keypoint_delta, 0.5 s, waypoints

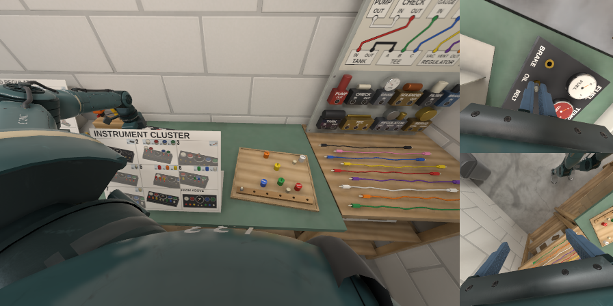R 553 134 -81, 0 100 0, -86 0 52, 110. L -410 505 553, 1 100 1, -10 -1 100, 10. Base. Head 31 47. Camera 580, 0 73 68, 100 0 0

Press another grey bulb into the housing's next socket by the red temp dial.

L499517500502501490500501511 B500500500 E499500
